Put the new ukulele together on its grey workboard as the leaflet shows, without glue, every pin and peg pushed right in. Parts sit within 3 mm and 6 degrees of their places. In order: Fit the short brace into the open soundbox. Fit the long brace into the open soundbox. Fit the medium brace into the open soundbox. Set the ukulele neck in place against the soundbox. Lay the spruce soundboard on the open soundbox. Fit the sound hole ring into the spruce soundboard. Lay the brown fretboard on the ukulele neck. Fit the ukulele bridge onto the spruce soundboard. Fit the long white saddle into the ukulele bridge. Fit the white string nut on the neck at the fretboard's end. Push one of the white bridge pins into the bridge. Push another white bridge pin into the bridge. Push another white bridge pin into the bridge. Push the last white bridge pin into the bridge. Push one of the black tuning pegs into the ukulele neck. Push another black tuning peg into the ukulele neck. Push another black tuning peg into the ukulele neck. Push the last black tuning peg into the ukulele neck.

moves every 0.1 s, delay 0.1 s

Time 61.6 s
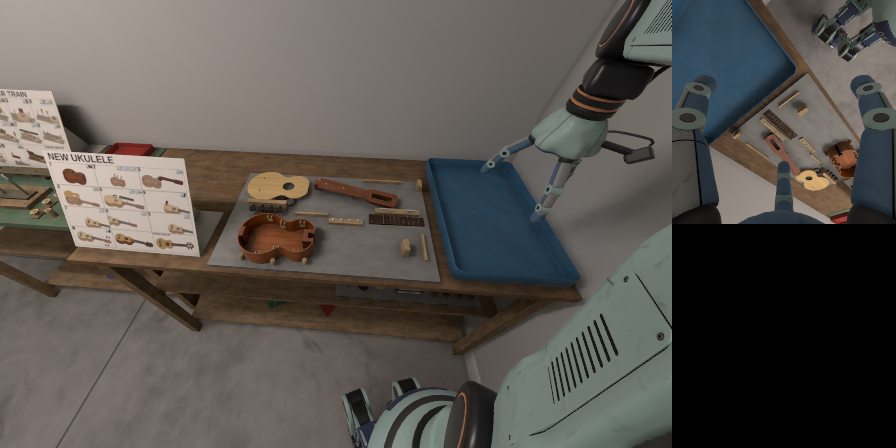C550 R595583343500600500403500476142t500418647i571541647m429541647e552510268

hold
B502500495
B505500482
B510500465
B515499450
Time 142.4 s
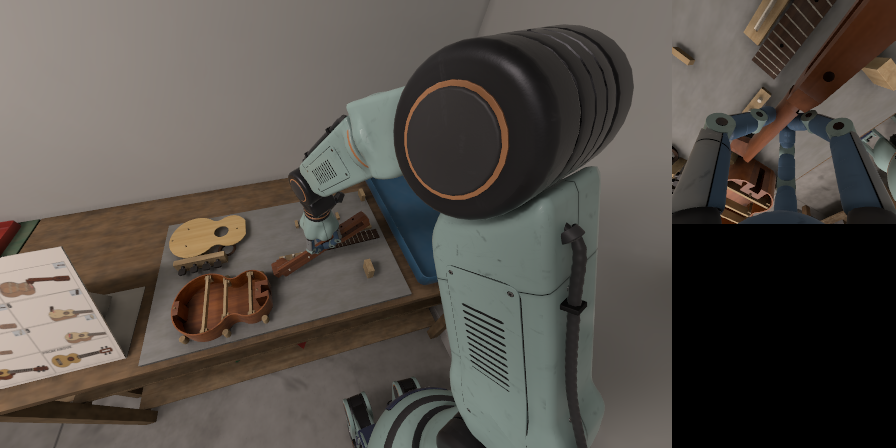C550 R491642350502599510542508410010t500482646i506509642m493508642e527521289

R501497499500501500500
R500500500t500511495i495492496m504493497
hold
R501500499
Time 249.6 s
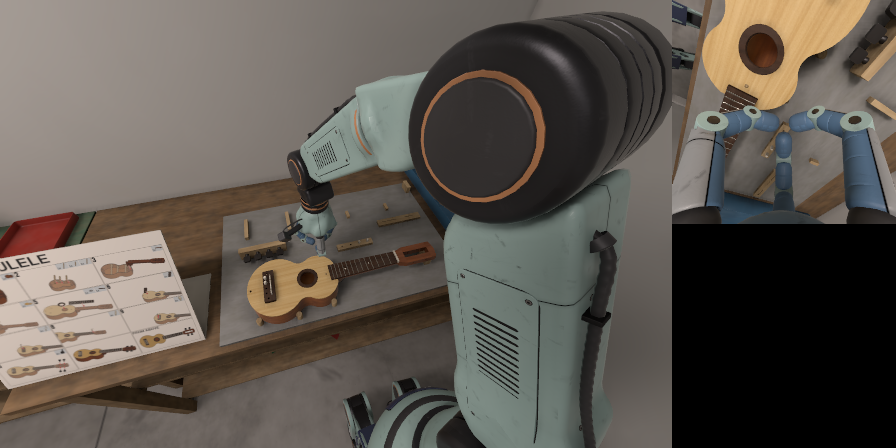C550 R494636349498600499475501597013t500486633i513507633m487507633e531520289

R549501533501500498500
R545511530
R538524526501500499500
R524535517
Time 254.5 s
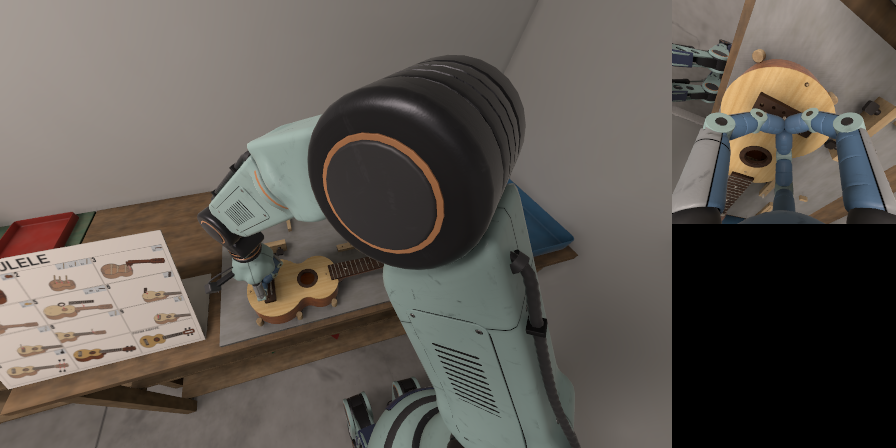C550 R456643320501600500475500597002t500492633i508504633m492505633e512524283

hold
Rm503498498
R500501500
R499503499499500501500
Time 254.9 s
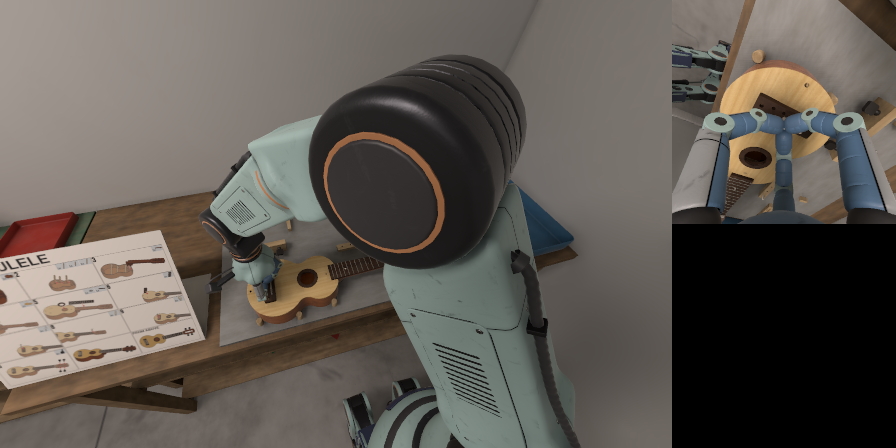C550 R456643320500600500475500597003t500491633i508504633m492505632e512524283

R499505499
R500504500
R501502501
R501502501
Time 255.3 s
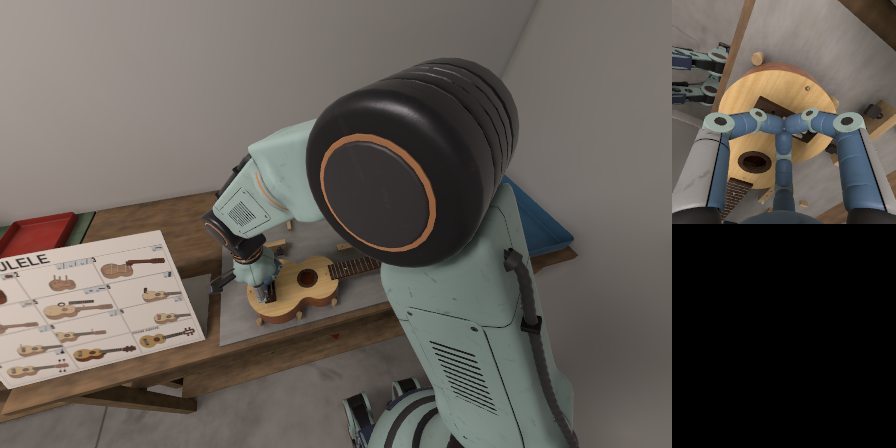C550 R456645320499600499475501597003t500491633i508504633m492505632e512525284

R501502500
R500503500
R499503500
R499504500
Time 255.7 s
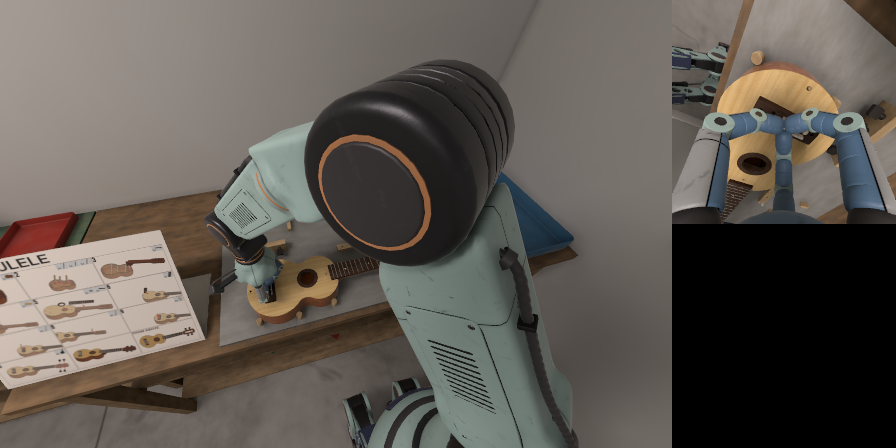C550 R456646320499600499475501597003t500491633i508504633m492505632e511525284

R500504500
R500503500
R500502500
hold
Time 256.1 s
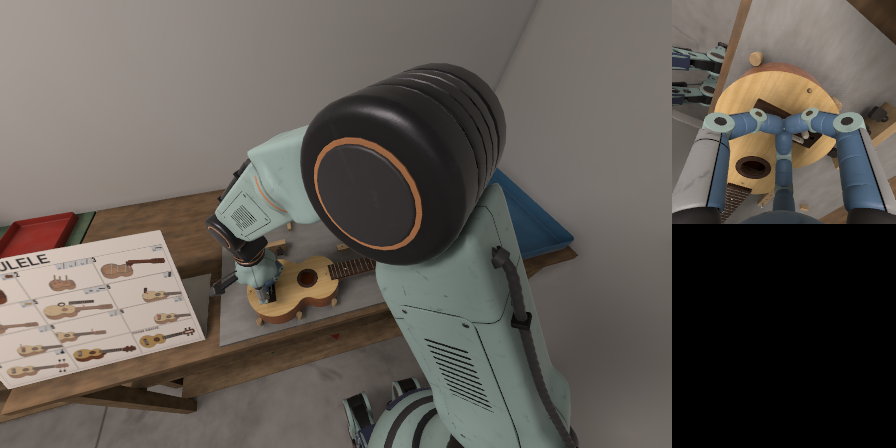C550 R456648320499600499475500597003t500491633i508504633m492505632e510526285

hold
hold
hold
hold
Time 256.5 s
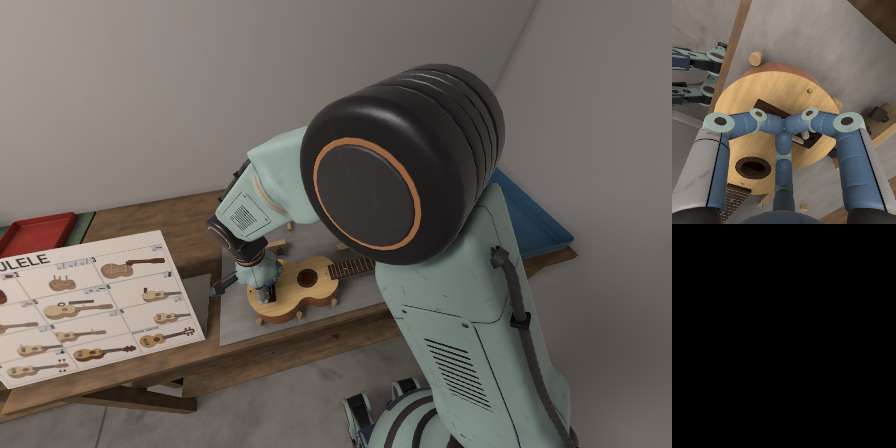C550 R456648320499600499475500597003t500491633i508504633m492505632e510526285

hold
hold
hold
Rt500502499i498498498m502499499
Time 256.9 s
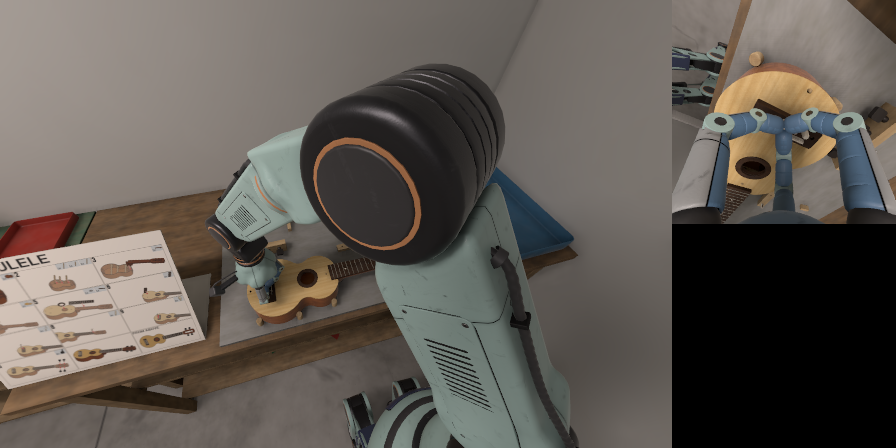C550 R456648320499600499475500597003t500491633i508504633m492505632e510526285

Rt500501500i499499500m501500500
Rt500499500i501501500m499501500
Rt500496500i503502500m497502500
Rt500494500i505503500m495503500
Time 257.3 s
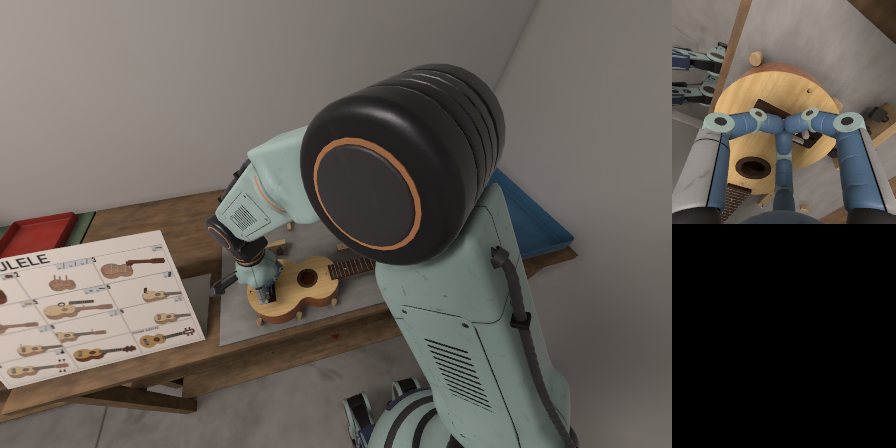C550 R456648320499600499475500597004t500491633i509504633m491505632e510526285

Rm497502500
Rm498501501
Rm498501501
hold
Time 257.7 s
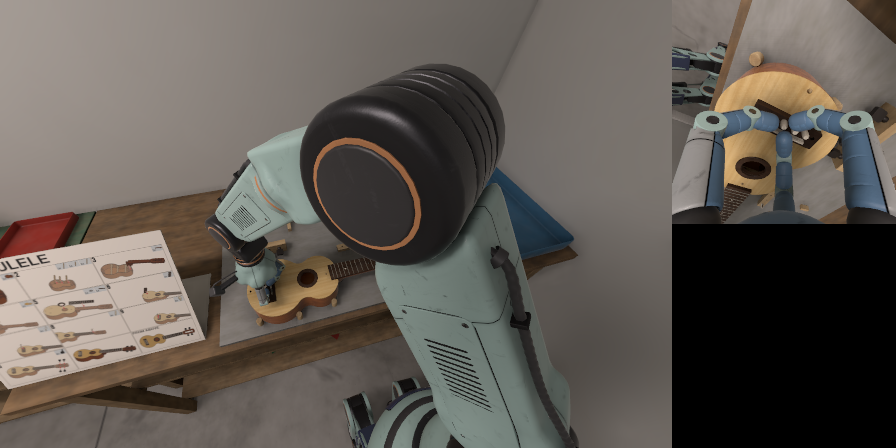C550 R456648320499600499475500597013t500485633i513507633m488507632e510526285

hold
R500499500
R500494500
R500487500
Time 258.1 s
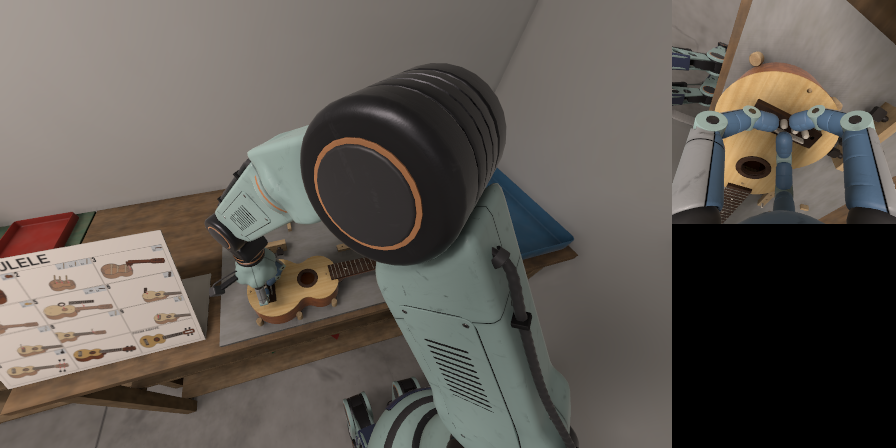C550 R456647320499600499475501597014t500485633i513507633m487508633e511525284

R502476501
R508469505
R523473515
R538482525
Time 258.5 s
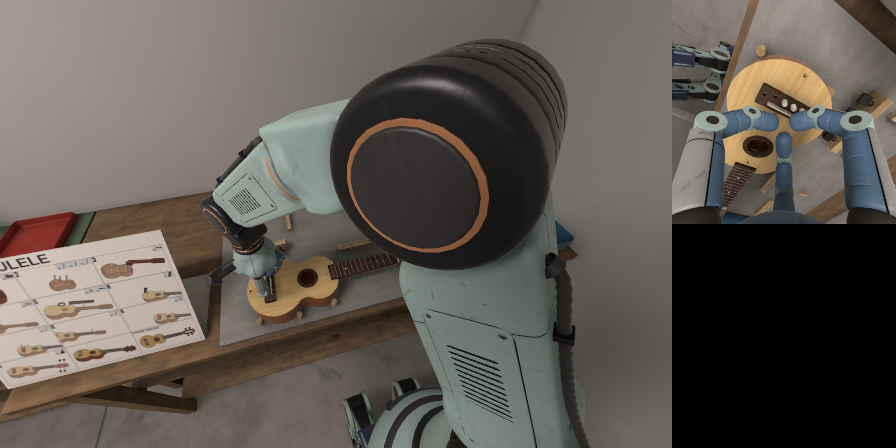C550 R460635324499600499475500597014t500485633i513507633m487508633e518521282

R546491531
R548497533500500499500
R548500533
R548501533
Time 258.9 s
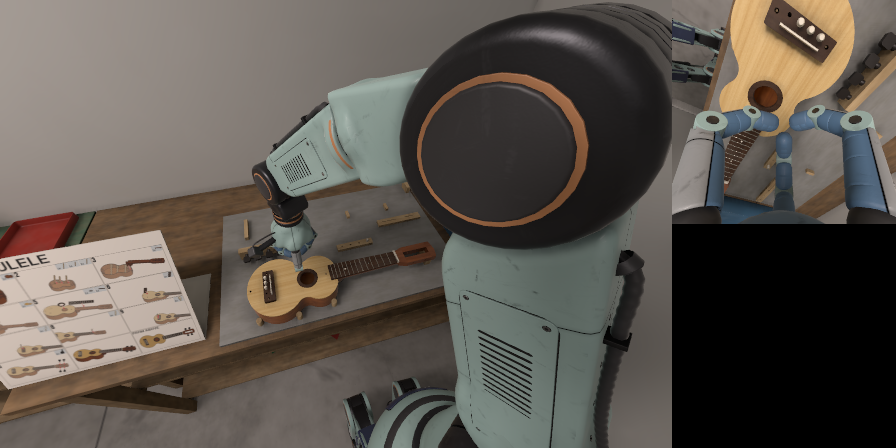C550 R481633337499600499475501597014t500485633i513507633m487508633e527518283

R549500533
R550500534501500499500
R549500534
R549501533
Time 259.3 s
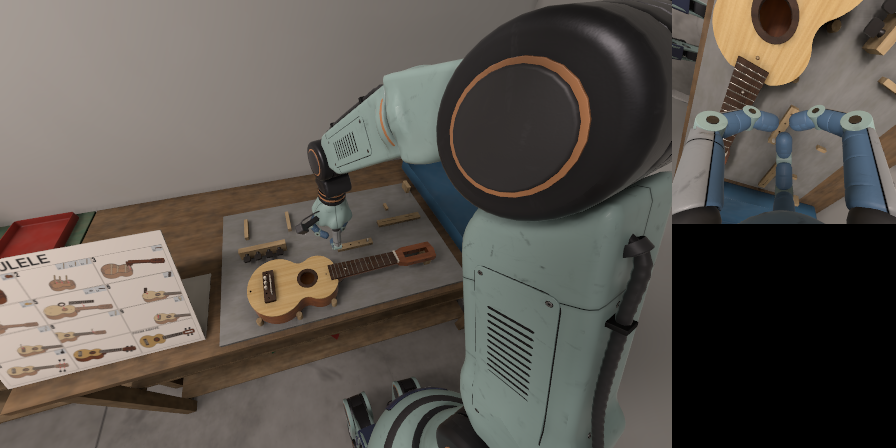C550 R503633352499600499475500597014t500485633i513507633m487508633e534519288

R549501533501499498500
R546506532
R537523526501500499500
R526539518
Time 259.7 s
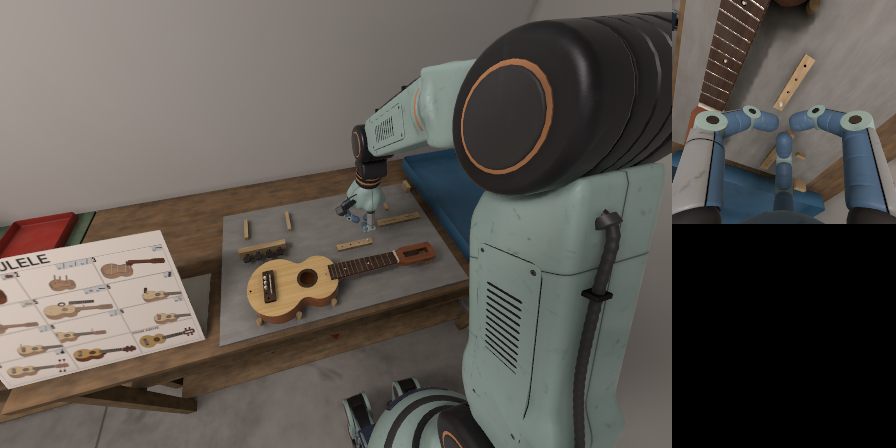C550 R522637365499600500475500597014t500485633i513507633m487508633e538523296

R513545510
R503543503
R499532500
R499520500
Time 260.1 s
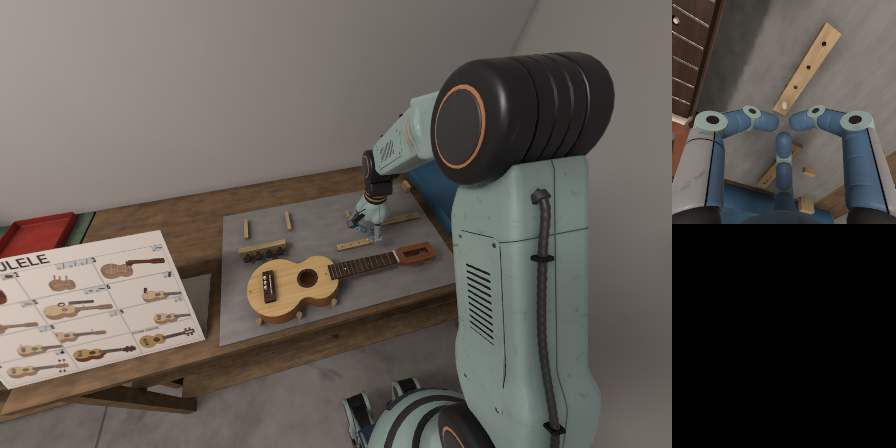C550 R526655367500600500475500597014t500485633i513507633m487508633e538530306

R500509500
hold
hold
R500501500
R500506500
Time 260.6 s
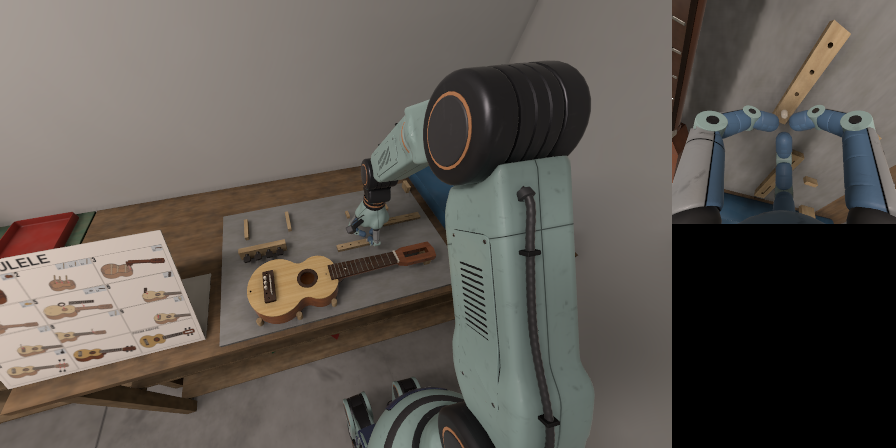C550 R526657367500600500475500597014t500485633i513507633m487508633e537531307

R500511500
R500511500
R500508500
R500504500
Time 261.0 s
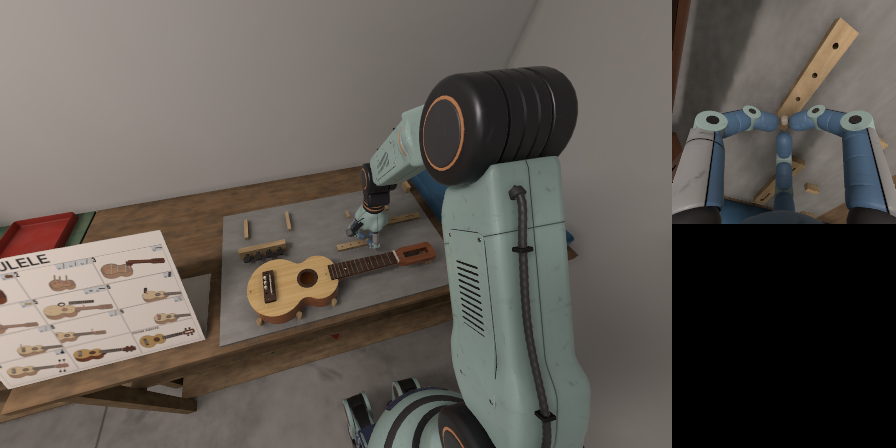C550 R526661367500600500475500597014t500485633i513507633m487508633e537533309

R500502500
hold
hold
Rt500505500i495498500m504497500
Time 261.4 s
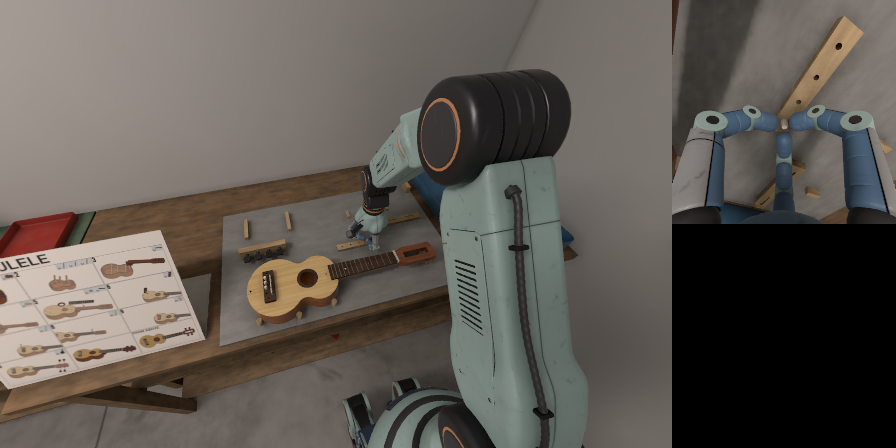C550 R526662367500600500475500597014t500485633i513507633m487508633e537534309

hold
Rt500505500i495497500m505497500
Rt500505500i495497500m505498500
Rt500505500i495497500m505498500
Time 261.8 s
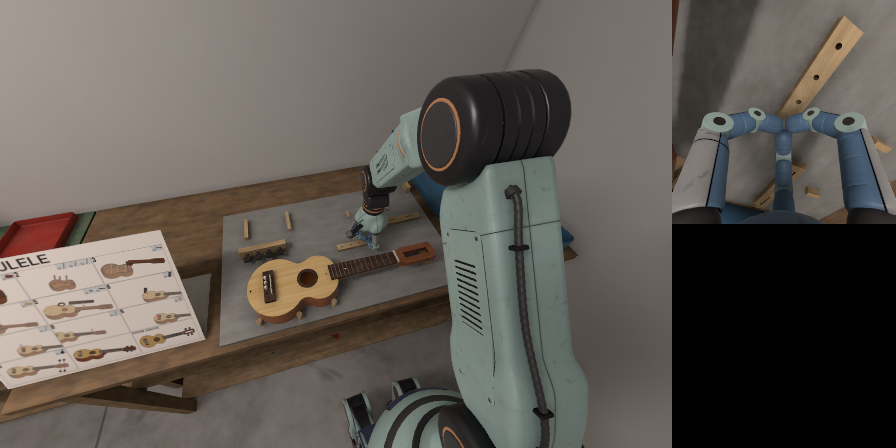C550 R526662367500600500475500597003t500491633i508505634m491505633e537534309

Rt500501499i498499498m502499499
Rt500503497i495497495m504497496
Rt500503496i495497494m505497495
R500500500i495497496
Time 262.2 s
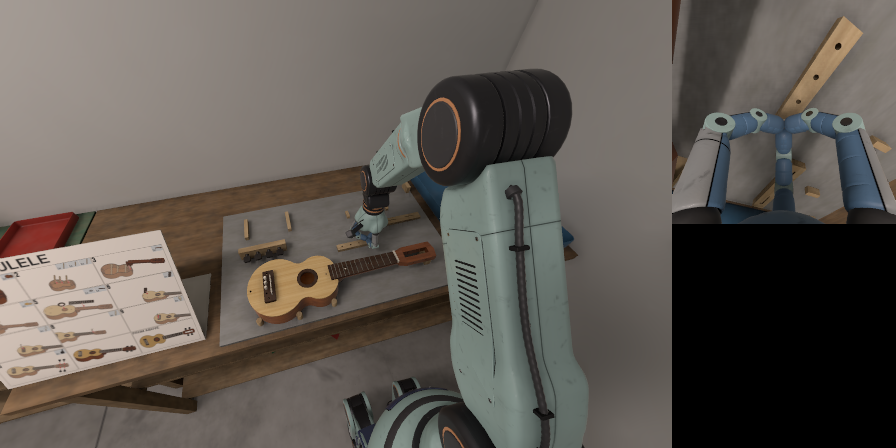C550 R526662367500600500475500597002t500491633i508505633m492504633e537534309

R500495500
R500489500
R500481500
R499472499
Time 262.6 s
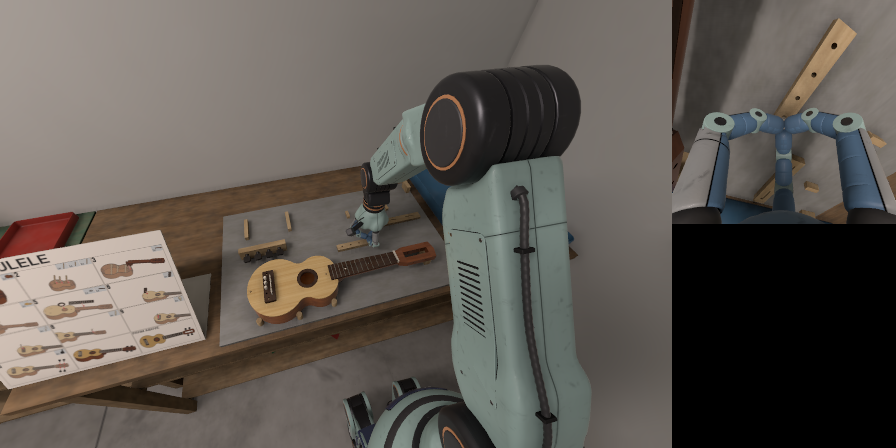C550 R526657367500600500475500597002t500491633i508505633m492504633e537531307

R495460496
R488454491
R473466479
R457484468
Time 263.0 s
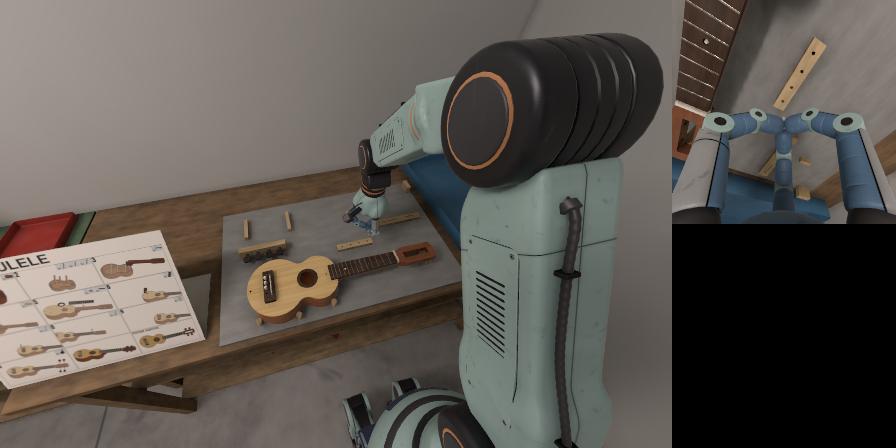C550 R519640362500600501475499597002t500491633i508505633m492504633e537523295

R450495464
R448499463
R448500462499501501500
R450500463
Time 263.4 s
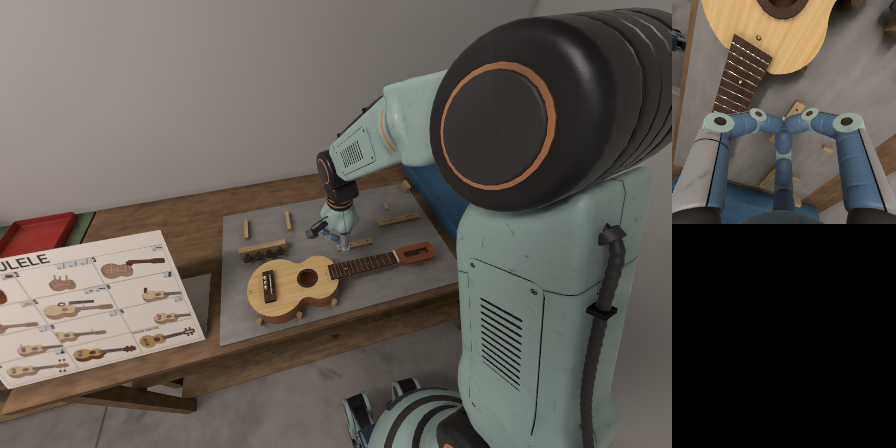C550 R500639348501600501475500597002t500491633i508505633m492504633e532520289

R449500463
R448501462
R448501462
R449501463
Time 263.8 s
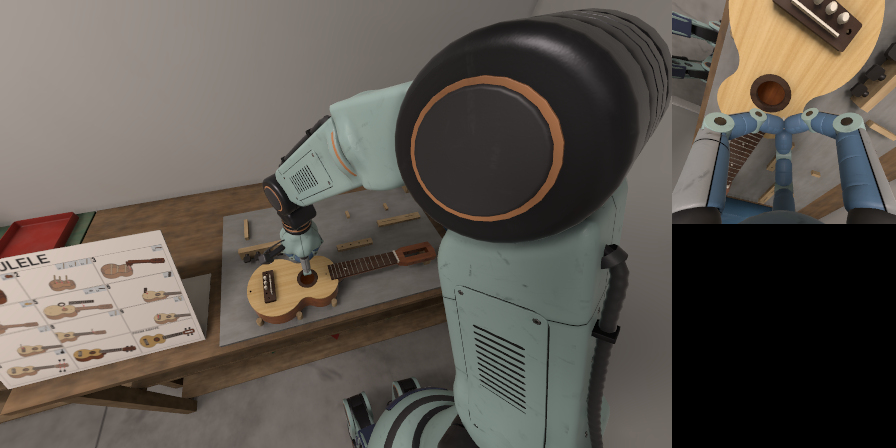C550 R475639330501600501475500597002t500491633i508505633m492504633e523519283

R453502466
R459505470
R473510481
R487514491
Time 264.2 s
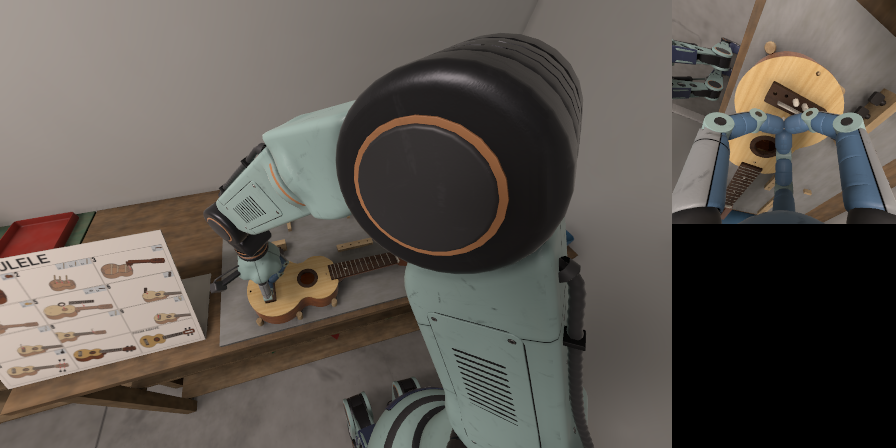C550 R458640318501600501475500597002t500491633i508505633m492504633e516521281

R496509498t500503498i496498497m504497496
R499503500t500502499i497498498
hold
Rm504498497
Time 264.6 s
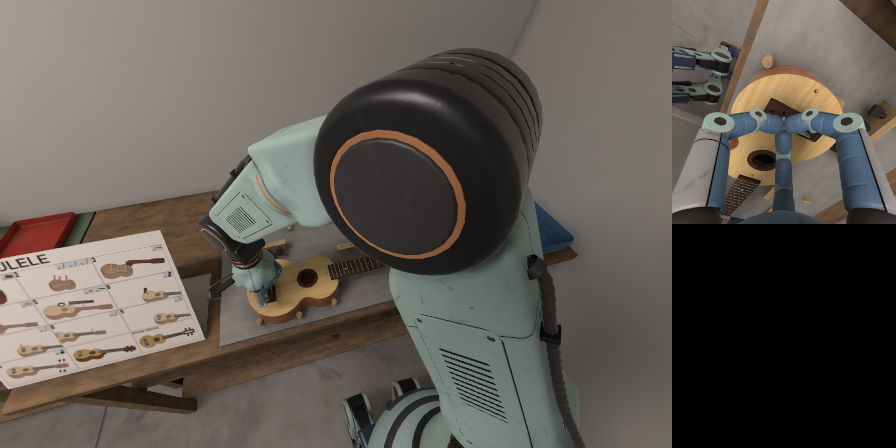C550 R456643317500600500475500597002t500491633i508504633m492504633e513523282

R500501500
R499503499500500501500
R499504499
R499504500
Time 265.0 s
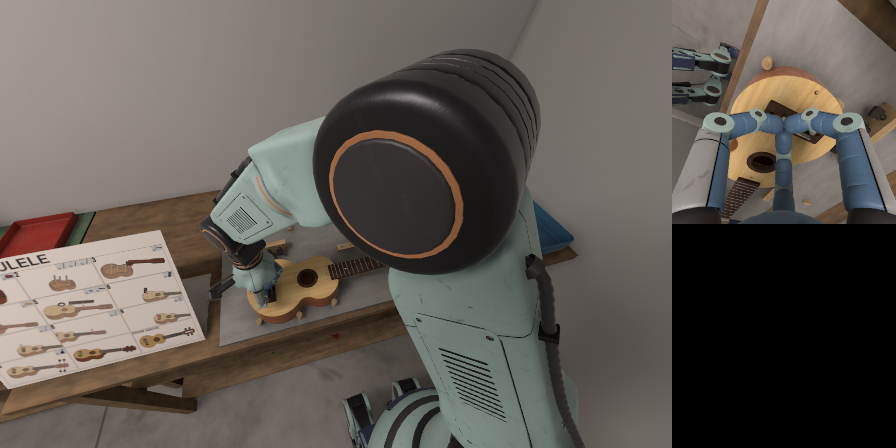C550 R456644317499600500475500597002t500491633i508504633m492504633e513523282

R500503501
R501502501
R501502501
R501503500
